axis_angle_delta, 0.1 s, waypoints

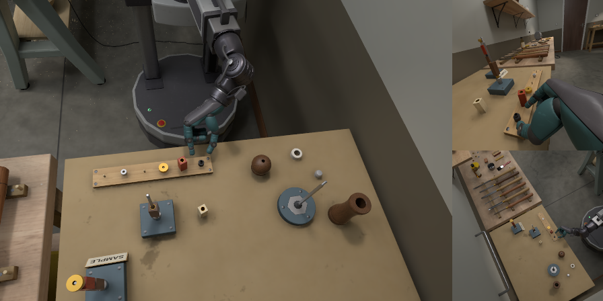R 710 -73 929, 74 -6 -67, -8 -100 0, 14, tips 15 25 122, 15 70 123, 7 37 87, -8 31 78, -18 32 70. Base. Camera 1041 -157 1616, -41 20 -89, 22 97 11

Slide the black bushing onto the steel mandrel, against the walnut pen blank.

position: 0.4 0.1 -0.4; rotation: 0.30 0.85 0.43 0.1; gripper: 1.3; thumb: 0.1 0.0 0.0; index: 0.0 0.1 0.0; middle: 0.0 0.0 0.0; ring: 0.0 0.0 -0.1; little: 0.0 0.0 0.0
base: -0.1 0.0 0.0
